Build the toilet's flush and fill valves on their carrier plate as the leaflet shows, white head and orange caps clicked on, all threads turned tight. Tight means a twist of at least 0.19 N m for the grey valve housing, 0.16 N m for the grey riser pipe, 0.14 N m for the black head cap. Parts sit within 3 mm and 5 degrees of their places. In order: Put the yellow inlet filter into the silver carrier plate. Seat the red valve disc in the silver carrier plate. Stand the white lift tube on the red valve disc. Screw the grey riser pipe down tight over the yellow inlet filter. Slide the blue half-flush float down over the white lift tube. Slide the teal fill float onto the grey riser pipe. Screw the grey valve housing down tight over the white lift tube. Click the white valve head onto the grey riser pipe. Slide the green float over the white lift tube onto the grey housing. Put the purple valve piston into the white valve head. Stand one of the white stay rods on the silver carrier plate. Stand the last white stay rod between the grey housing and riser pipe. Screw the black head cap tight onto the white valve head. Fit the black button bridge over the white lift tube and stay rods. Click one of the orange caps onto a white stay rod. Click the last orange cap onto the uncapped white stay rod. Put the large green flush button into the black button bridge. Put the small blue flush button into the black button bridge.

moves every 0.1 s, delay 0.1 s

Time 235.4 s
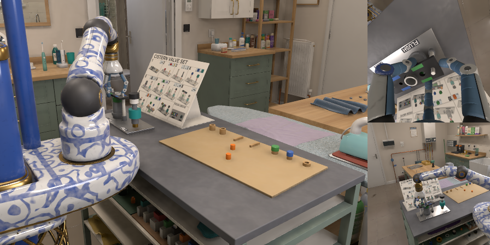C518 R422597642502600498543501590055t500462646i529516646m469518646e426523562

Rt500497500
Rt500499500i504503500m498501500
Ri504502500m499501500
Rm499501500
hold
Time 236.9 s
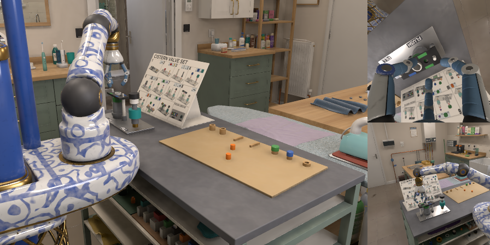C518 R424583640502600498543501590051t500467646i529517646m471517647e428518559

R547486463500496500500t500502500i498499500m503498499
R550499461500495500500t500506498i493496498m508495497
R551507460499494500500t500502500i498499500m502499500
R552509460499494500500t500503499i497498499m503498499
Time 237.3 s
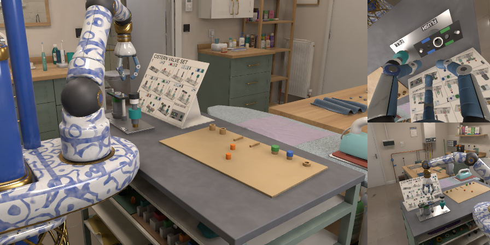C518 R442576625501600499538500592033t500475646i522513646m479512646e436500545

R552510460499494500500t500506498i493496497m507496497
R552510460499493500500t500499501i501501501m499501501
R551509460499493500500t500502499i497498499m503498499
R552509460500493499500t500497502i503502503m496502503
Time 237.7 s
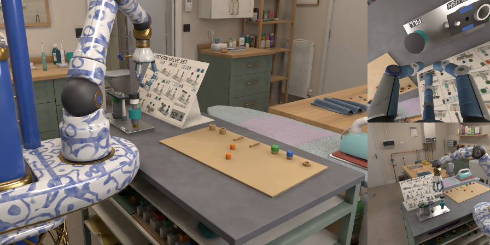C518 R463580607500600499529501596021t500481645i516510644m485509644e444492532

R552510461500492499500t500502500i498499500m502499500
R552510461499492500500t500506498i492495497m508496497
R552510460499492500500t500499501i501500501m498501501
R551509460500493500500
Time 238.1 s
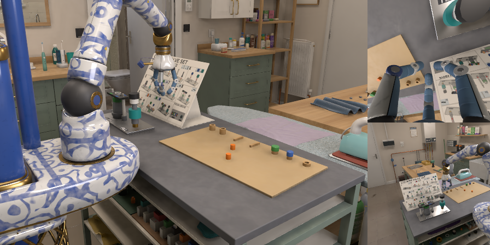C518 R485584590500600500518500598020t500481645i516509645m485509645e450488524

R551509459500493499500
R552510460500493499500
R552510461499493500500i501501500
R551510461499493500500
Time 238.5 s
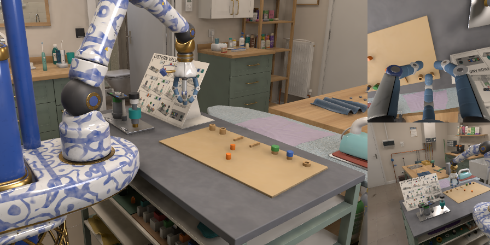C518 R506588572500600500507500600027t500478647i518510647m482510647e458488517

R551509461500494499500
R551510460500495499500
R551514461500495499500
R548521463500495499500
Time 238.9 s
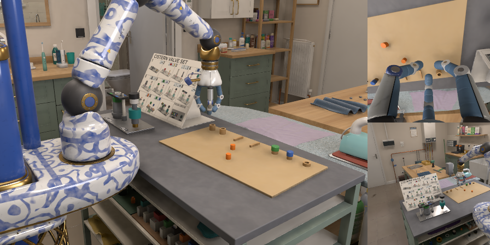C518 R527592555500600500498500600028t500478647i519511647m481511647e468491514

R540529469
R529534478500499499500
R516532488
R506525496
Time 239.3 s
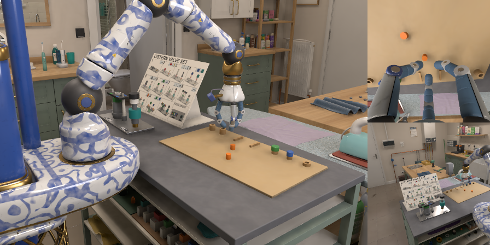C518 R543604541499600500493499600028t500478647i519511647m481511647e480498511

R500516500
R499509501
R500503500
hold
